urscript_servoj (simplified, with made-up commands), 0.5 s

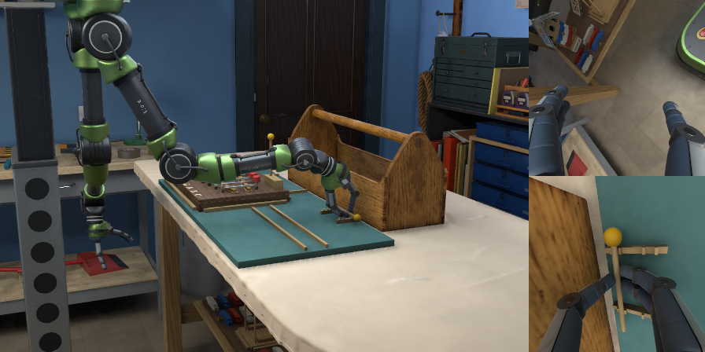R joints 13 21 78 19 -39 159, 729 -338 991, 37 1 -93, -93 0 -37, 3, tips 0 -9 145, 12 11 147, -12 11 147. L joints 87 -5 59 -3 -71 -63, 161 451 664, 54 2 -84, -74 -47 -49, 126, tips 0 75 145, 12 -74 147, -12 -74 147. Torso joints 753. Base. Camera -150 -1919 1528, 35 91 -23, 93 -36 0
right: servoj([0.2334, 0.3623, 1.3601, 0.3368, -0.6797, 2.7710])
right: rq_move(248)
right: set_thumb([0.000, -0.009, 0.145])
right: set_index([0.012, 0.011, 0.147])
right: set_middle([-0.012, 0.011, 0.147])
left: servoj([1.5263, -0.0914, 1.0346, -0.0502, -1.2325, -1.0947])
left: rq_move(0)
left: set_thumb([0.000, 0.075, 0.145])
left: set_index([0.012, -0.074, 0.147])
left: set_middle([-0.012, -0.074, 0.147])
set_torso([0.753])
set_base([0.000, 0.000, 0.0000])

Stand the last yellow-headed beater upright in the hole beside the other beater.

right: servoj([0.1350, 0.3334, 1.6511, 0.2044, -0.9484, 2.6707])
right: rq_move(255)
right: set_thumb([0.000, -0.001, 0.141])
right: set_index([0.012, 0.004, 0.144])
right: set_middle([-0.012, 0.005, 0.144])
left: servoj([1.5271, -0.0908, 1.0338, -0.0501, -1.2324, -1.0955])
set_base([0.000, 0.000, 0.0002])
